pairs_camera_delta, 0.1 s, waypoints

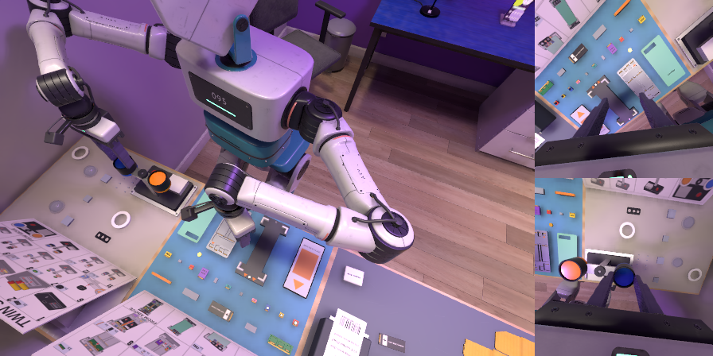R -421 -54 755, -2 50 87, -89 -40 21, 47. L -80 138 700, -2 49 87, -52 -75 41, 72. Base. Camera 826, 2 -49 -87

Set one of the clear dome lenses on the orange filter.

R: position x=-3 y=-1 z=+1 rotation rx=+0.2 ry=-0.1 rz=+0.1 | L: position x=+0 y=+0 z=+0 rotation rx=-0.2 ry=+0.1 rz=-0.1 | base forward=+0 left=+0 turn_left=+0.0
